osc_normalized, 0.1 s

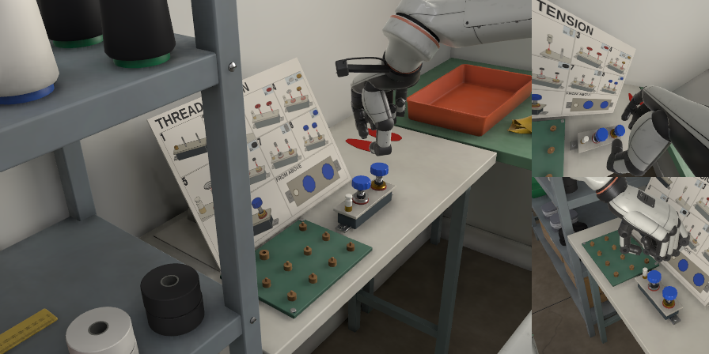R 525 -19 162, 0 -1 -100, 80 -60 1, 29, tips 23 32 155, 23 102 157, 9 62 105, -14 58 93, -30 56 83. Base. Camera -41 831 656, 62 -62 -48, -72 -69 -5

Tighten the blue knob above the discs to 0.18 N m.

[-0.022, 0.004, 0.060, -0.003, -0.006, 0.093, 0.57, 0.000, 0.000, 0.000, 0.000, 0.000, 0.000, 0.000, 0.000, 0.000, 0.000, 0.000, 0.000, 0.001, -0.007, 0.005, 0.000, 0.000, 0.000]
